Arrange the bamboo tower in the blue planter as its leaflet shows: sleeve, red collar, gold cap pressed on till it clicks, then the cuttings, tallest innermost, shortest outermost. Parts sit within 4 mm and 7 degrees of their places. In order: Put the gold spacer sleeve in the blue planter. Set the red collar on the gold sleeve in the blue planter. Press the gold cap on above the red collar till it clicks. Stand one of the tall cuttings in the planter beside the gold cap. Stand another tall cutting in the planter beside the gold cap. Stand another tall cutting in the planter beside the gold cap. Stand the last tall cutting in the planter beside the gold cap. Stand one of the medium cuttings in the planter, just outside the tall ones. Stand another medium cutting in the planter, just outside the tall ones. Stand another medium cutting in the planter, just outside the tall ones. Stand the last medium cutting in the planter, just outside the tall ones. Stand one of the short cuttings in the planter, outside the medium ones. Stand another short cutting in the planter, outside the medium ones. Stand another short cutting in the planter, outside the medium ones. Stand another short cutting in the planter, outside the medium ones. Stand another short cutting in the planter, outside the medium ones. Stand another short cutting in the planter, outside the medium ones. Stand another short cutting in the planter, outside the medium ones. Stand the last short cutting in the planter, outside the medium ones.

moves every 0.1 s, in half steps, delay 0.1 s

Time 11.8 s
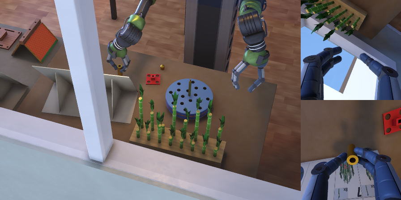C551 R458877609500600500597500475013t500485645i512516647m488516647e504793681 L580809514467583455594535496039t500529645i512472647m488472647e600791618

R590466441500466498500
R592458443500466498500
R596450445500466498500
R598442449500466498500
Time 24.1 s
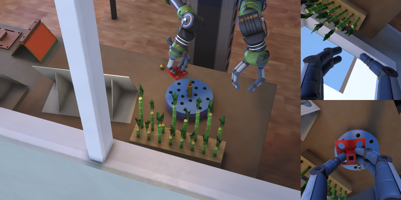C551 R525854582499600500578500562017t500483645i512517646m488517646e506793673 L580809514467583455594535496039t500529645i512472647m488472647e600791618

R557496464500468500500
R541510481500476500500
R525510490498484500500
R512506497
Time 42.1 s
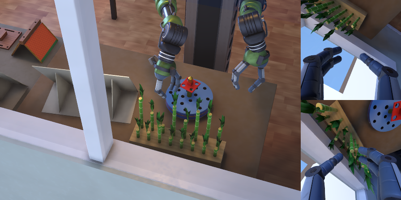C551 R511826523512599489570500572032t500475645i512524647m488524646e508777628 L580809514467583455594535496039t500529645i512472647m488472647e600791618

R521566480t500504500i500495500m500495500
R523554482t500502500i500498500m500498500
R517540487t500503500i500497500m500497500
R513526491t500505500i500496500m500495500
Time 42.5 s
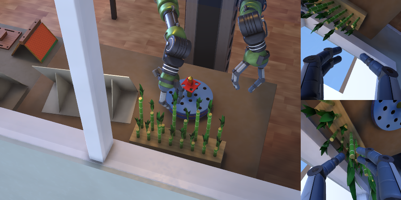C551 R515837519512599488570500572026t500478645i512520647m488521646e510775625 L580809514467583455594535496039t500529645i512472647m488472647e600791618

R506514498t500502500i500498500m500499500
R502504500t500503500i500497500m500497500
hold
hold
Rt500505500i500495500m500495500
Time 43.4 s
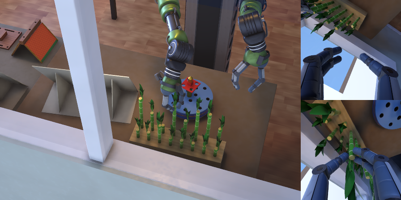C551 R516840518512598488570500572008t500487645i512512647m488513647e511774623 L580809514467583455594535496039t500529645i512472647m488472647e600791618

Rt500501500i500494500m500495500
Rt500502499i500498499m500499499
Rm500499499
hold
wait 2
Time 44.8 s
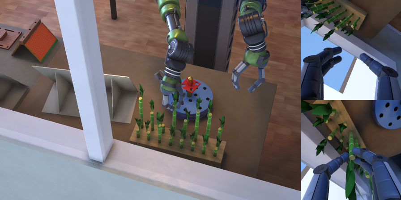C551 R516839518512598488570500572005t500488646i512510647m488511647e511774623 L580809514467583455594535496039t500529645i512472647m488472647e600791618

R498432504
R500422504
R500428504
R500442502
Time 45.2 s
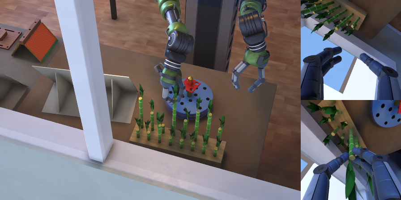C551 R516828518512598487570501572005t500488646i512510647m488511647e511774624 L580809514467583455594535496039t500529645i512472647m488472647e600791618

R498464502
hold
hold
hold
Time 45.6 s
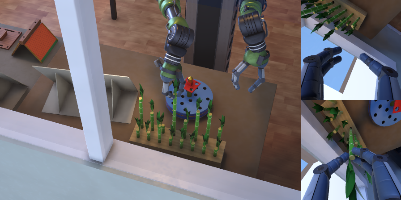C551 R516822518512598488570500572005t500488646i512510647m488511647e511774623 L580809514467583455594535496039t500529645i512472647m488472647e600791618

R501496508
R503494514
R508492527
R511488539
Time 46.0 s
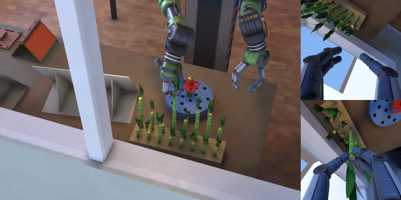C551 R516821519512598488570500572005t500488646i512510647m488511647e511774624 L580809514467583455594535496039t500529645i512472647m488472647e600791618

R514482557500498500500
R517476569
R520474581502496500500
R521472587502494500500
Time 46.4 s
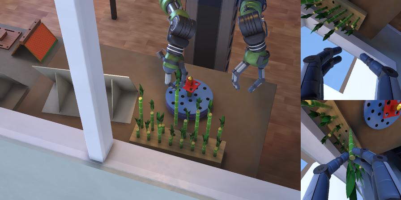C551 R519818528512598487569501572005t500488646i512510647m488511647e511779631 L580809514467583455594535496039t500529645i512472647m488472647e600791618

R521468593502492500500
R521466597502492500500
R521466599502490500500
R520466601502490500500
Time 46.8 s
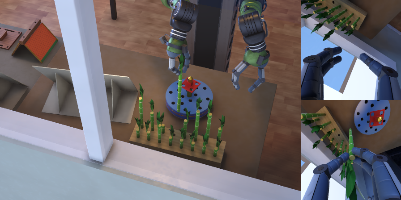C551 R523813544513599488566500575005t500488646i512510647m488511647e511785642 L580809514467583455594535496039t500529645i512472647m488472647e600791618

R517466599502488500500
R515466593500488500500
R514470585500490500500
R514476575502490500500
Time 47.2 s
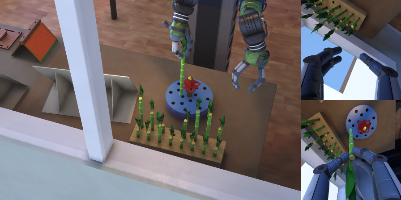C551 R526808560513599489561500579005t500488646i512510647m488511647e510789654 L580809514467583455594535496039t500529645i512472647m488472647e600791618

R513486565502492500500
R512494553
R507500538500496500500
R504500524
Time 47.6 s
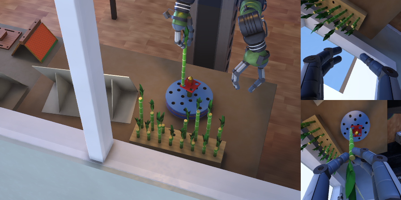C551 R528805571514599490558500582005t500488646i512510647m488511647e509791662 L580809514467583455594535496039t500529645i512472647m488472647e600791618

R503500512
R503502508502498498500
hold
R498502504
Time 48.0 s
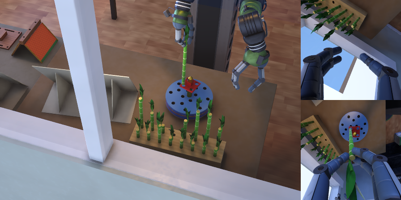C551 R529806573514599491557500583005t500488646i512510647m488511647e508792665 L580809514467583455594535496039t500529645i512472647m488472647e600791618

R498502504
hold
hold
hold
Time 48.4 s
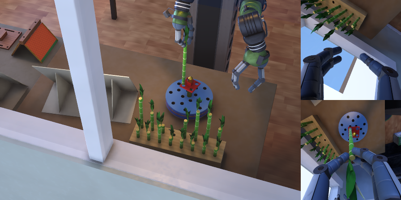C551 R529806573515599491556499583005t500488646i512510647m488511647e508792665 L580809514467583455594535496039t500529645i512472647m488472647e600791618

R500500502
R500502502
hold
hold
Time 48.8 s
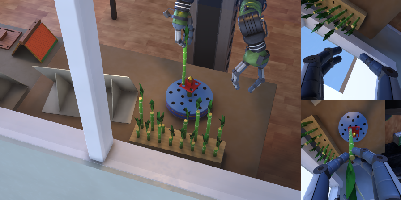C551 R529807573515599491556499583005t500488646i512510647m488511647e508792665 L580809514467583455594535496039t500529645i512472647m488472647e600791618

R500500504
hold
hold
hold
R500500502
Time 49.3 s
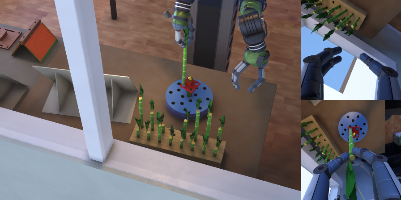C551 R529807573515599491556499583005t500488646i512510647m488511647e508792665 L580809514467583455594535496039t500529645i512472647m488472647e600791618

R500502502
R500506502
R500508502
R500512504
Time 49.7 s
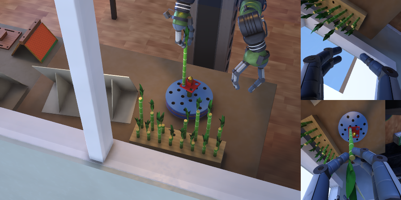C551 R529808573515599491556499583005t500488646i512510647m488511647e508792666 L580809514467583455594535496039t500529645i512472647m488472647e600791618

R500512504
hold
hold
R498500502
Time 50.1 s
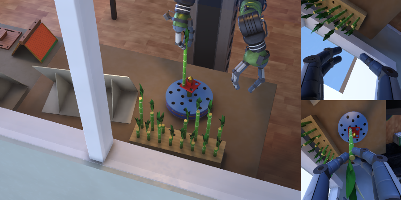C551 R529809573515599491556499583005t500488646i512510647m488511647e507792667 L580809514467583455594535496039t500529645i512472647m488472647e600791618

hold
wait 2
R500512502
R500526502
R500548502
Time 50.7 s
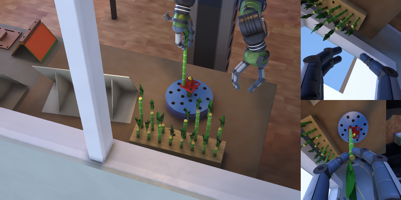C551 R529811573515599491556499583005t500488646i512510647m488511647e507792667 L580809514467583455594535496039t500529645i512472647m488472647e600791618

R500558504
R498564504
R498556504
R498542502
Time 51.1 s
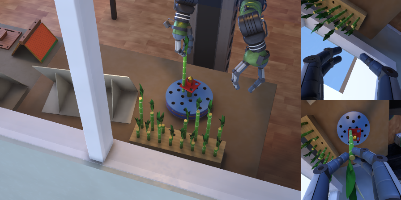C551 R529821573514599491556499583005t500488646i512510647m488511647e506792670 L580809514467583455594535496039t500529645i512472647m488472647e600791618

R500526502
R500512502
hold
hold
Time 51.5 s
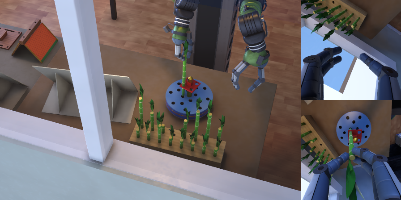C551 R529825573515599491556499583005t500488646i512510647m488511647e506793672 L580809514467583455594535496039t500529645i512472647m488472647e600791618

hold
R500500502
R500504504500500502500
R500514504
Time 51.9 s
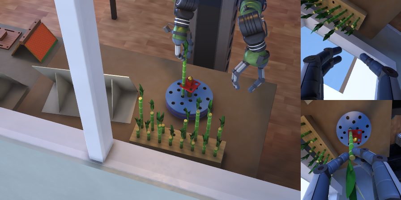C551 R529826573515599491556499583005t500488646i512510647m488511647e506793672 L580809514467583455594535496039t500529645i512472647m488472647e600791618

R500524504
R500538502
R498550502
R498552502
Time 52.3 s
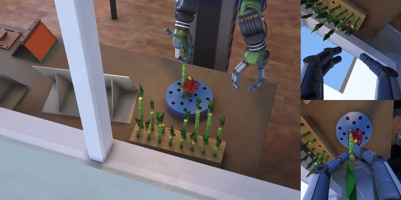C551 R529830573514599491556499583005t500488646i512510647m488511647e506793673 L580809514467583455594535496039t500529645i512472647m488472647e600791618

R498548502
R500534502
R500522504
R500510504
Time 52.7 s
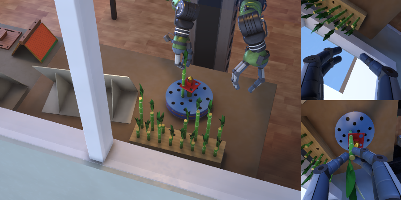C551 R529838573514599492556499583005t500488646i512510647m488511647e505793674 L580809514467583455594535496039t500529645i512472647m488472647e600791618

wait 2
Ri500499500
Rt500501500i500499500m500499500
Rt500499500i500501500m500501500
Rt500497500i500502500m500502500
Rt500496500i500504500m500504500
Rt500495500i500505500m500505500
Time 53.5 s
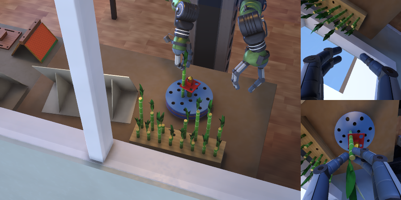C551 R529839573514599491556499583007t500487646i512511647m488512647e505793674 L580809514467583455594535496039t500529645i512472647m488472647e600791618

Rt500495500i500507500m500506500
Rt500496500i500505500m500504500
Ri500503500
hold
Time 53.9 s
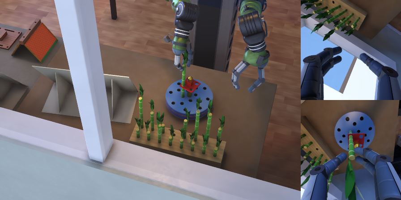C551 R529839573514599491556499583018t500482646i512517647m488517647e505793674 L580809514467583455594535496039t500529645i512472647m488472647e600791618

hold
hold
R492488507t500493500i500507500m500507500
R487476511
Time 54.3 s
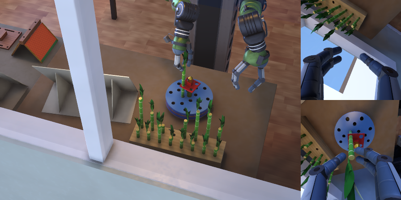C551 R529839573514599491556499583020t500481646i512518647m488518647e505793674 L580809514467583455594535496039t500529645i512472647m488472647e600791618

R479462516
R477454518 L496498504500502500500t500497500i500503500m500503500
R477448518 L484498505500508498500t500493498i500505499m500505499
R477446518 L464498507500520496500t500498500i500503500m500503500
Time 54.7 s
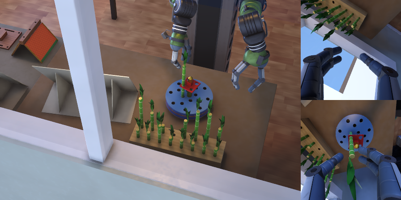C551 R526834575514599491556499583034t500474646i512525647m488525647e504793676 L580809514467583455594535496039t500528645i512472647m488472647e600791618

R481450513 L430498509501538490500t500492498i500507499m500507499
R483456511 L397498514501556486500t500502501i500499500m500499500
R482466507500500502500 L373496516501568482500
R474472506500502504500 L359494519499574480500
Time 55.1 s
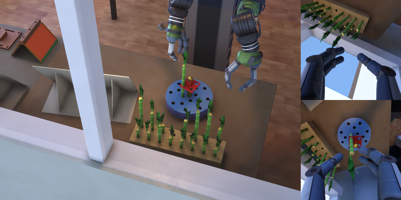C551 R523825577514599491556500583034t500474646i512525647m488525647e504793677 L570809516463585462593530479027t500522644i512478646m488478646e598791616

R460474497498508506500 L355496521499576480500
R441470488496514506500 L355496523496578478500
R420456472490520507500 L355500523496578478500
R403440459486526507500 L355502523496578476500
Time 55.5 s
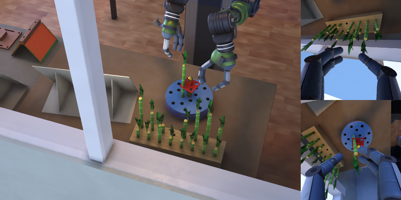C551 R517821576511599490559502581034t500474646i512525647m488525647e504793676 L545809519461590479577519440034t500526645i512475646m488475646e591789612

R392426450482530507500 L353506523498578476500
R388418450482532507500 L353508523498576476500
R388416452480532505500 L355508525496576476500
R388416454478532506500 L360508527494574478500
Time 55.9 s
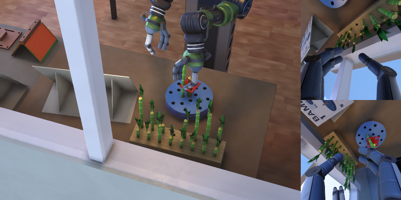C551 R499809568505598480571510569034t500474646i512525647m488525647e504792670 L520810523469595494544509411034t500526645i512475646m488475646e581785605

R386418456476530504500 L376508527493566482500
R387418458476530504500 L397506524491556487500
R385420458476528504500 L427504519491542491500
R384422456474528504500 L453502514494528494500
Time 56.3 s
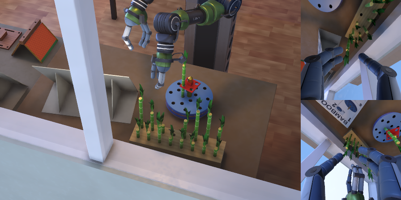C551 R479795559498594467582520553034t500474646i512525647m488525647e502791661 L498812527480598502505503400034t500526645i512475646m488475646e569779602

R382426455472526502500
R382426455472526502500 L492500505
R384426456470524500500
R389428458470520500500
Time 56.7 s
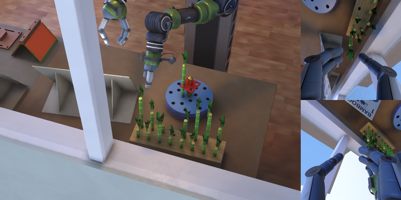C551 R458782551491588454589527536034t500474646i512525647m488525647e496788651 L492813528483599501493500400034t500526645i512475646m488475646e566778601

R399434465472516500500
R416444472476514500500
R440458480482510501500
R463472489488506501500
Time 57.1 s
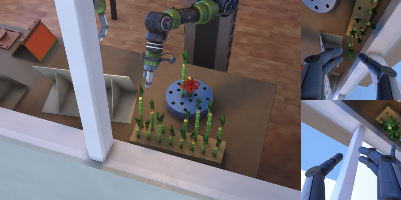C551 R440771544486580442593531521034t500474646i512525647m488525647e489785644 L491813528483599501493500400034t500526645i512475646m488475646e566778601

R482484495
R494490500496502500500
hold
hold
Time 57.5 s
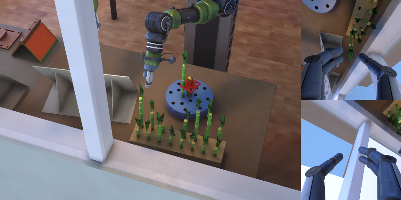C551 R434767542485577438593532517034t500474646i512525647m488525647e487784642 L492813528483599501493500400034t500526645i512475646m488475646e566778601

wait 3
R504500500 L504498500
R506500500
hold
hold
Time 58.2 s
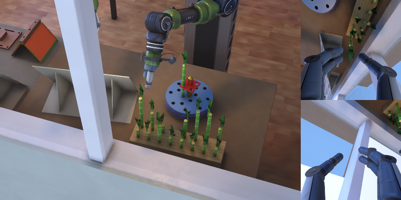C551 R434767542484576437593532516034t500474646i512525647m488525647e487784642 L492813528483599501493500400034t500526645i512475646m488475646e566778601

hold
L504524500
L502550500500502502500
L498576500
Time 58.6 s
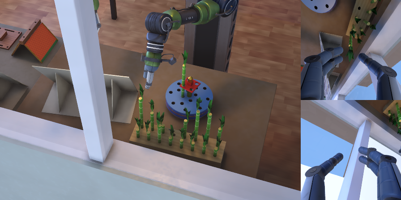C551 R435767542484576437593532516034t500474646i512525647m488525647e487784642 L492815528483599501493500400034t500526645i512475646m488475646e566778601

L492584501t500498500i500503500m500503500
L482584501i500501500m500501500
L474578504t500497500i500502500m500502500
L470566504498500500500t500495500i500504500m500504500
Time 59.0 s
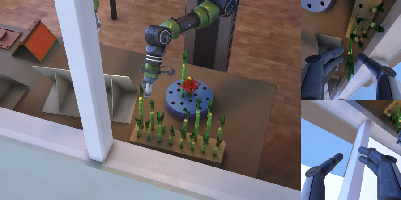C551 R435767542484576437593532516034t500474646i512525647m488525647e487784642 L490829528482598502492500400031t500524645i512476646m488476646e566778602

L470554506t500495500
L476538504t500495500i500504500m500504500
L482526503t500496500i500504500m500504500
Li500504500m500504500
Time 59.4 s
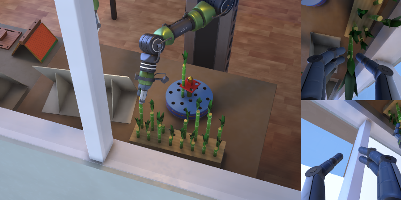C551 R435767542484576437593532516034t500474646i512525647m488525647e487784642 L484838528483598501492500400022t500519645i512480646m488480646e563776601

Li500500501m500500501
Lt500498499i500501500m500501500
L502498502t500496500i500504500m500504500
Lt500495500i500505500m500505500
Li500505500m500505500
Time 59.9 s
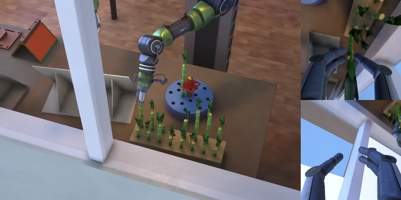C551 R435767542484576437593532516034t500474646i512525647m488525647e487784642 L484840528483598501492500400016t500516645i512482647m488482647e562775600

Lt500496500i500505500m500505500
Lt500495500i500505500m500505500
Li500505500m500505500
Lt500499500i500501500m500501500
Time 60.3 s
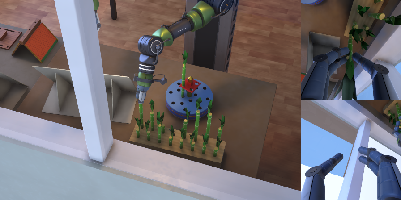C551 R435767542484576437593532516034t500474646i512525647m488525647e487784642 L484840528483598501492500400006t500511645i512488647m488488647e562775600

Lt500499499i500501499m500501499
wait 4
L502494500
L502486500
L502468500
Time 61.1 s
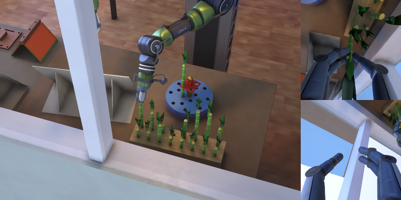C551 R435767542484576437593532516034t500474646i512525647m488525647e487784642 L484840528483598501492500400005t500511645i512488647m488488647e562775600

L502448502
L502430502
L502422502
L502428502
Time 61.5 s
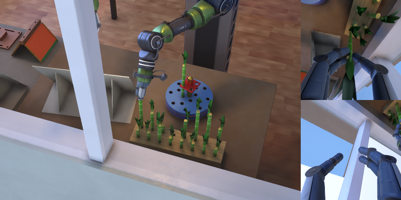C551 R435767542484576437593532516034t500474646i512525647m488525647e487784642 L484833528482598501493499400005t500511645i512488647m488488647e562776601

L502442502
L502464502
hold
hold
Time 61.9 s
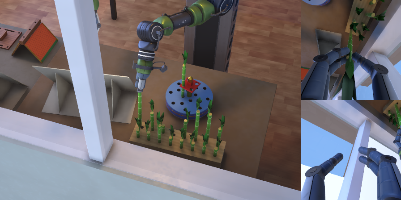C551 R435767542484576437593532516034t500474646i512525647m488525647e487784642 L484822528482598501492499400005t500511645i512488647m488488647e562775600

hold
L504498506500498500500
L509496511
L516494523500496500500
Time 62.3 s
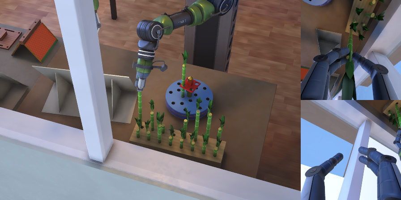C551 R435767542484576437593532516034t500474646i512525647m488525647e487784642 L484822528483598501493500400005t500511645i512488647m488488647e562775600

L523490534500492500500
L534488552500488500500
L541486563500486500500
L550484577502486498500
